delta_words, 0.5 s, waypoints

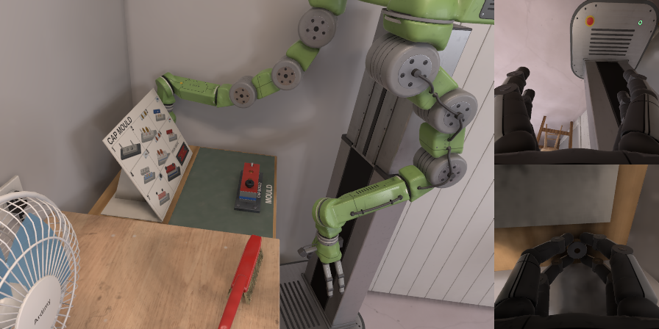R -291 701 1245, -13 99 -1, -99 -13 8, 8, tips 18 -11 147, 18 13 147, -18 13 146, -18 -12 147. L 324 824 723, 17 99 4, -27 0 96, 126, tips 18 74 147, 18 -74 147, -18 -74 147, -18 74 147. Base. Camera 1520, 5 53 85, 100 -10 0

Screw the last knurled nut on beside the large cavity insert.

R away 1 close 8t500507497i500492497m500494498r500508497 B500500500
